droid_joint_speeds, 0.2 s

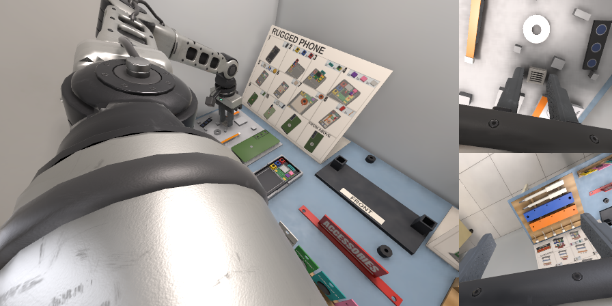R joints 0 130 43 99 -38 115 -143, 273 -296 521, 0 0 -100, 0 100 0, 110. L joints 71 91 -104 77 98 -58 4, 293 608 24, 0 0 -100, -33 94 0, 30. Torso joints 418. Base. Head 66 49. Camera 71 71 508, 26 60 -76, 92 -40 0

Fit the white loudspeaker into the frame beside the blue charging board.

[0.00, 0.00, 0.00, 0.00, 0.00, 0.00, 0.00, 0.00, -0.02, -0.02, -0.02, -0.02, 0.03, 0.04, 0.01, 0.72, 0.000, 0.000, 0.000, 0.00, 0.00, 0.00]
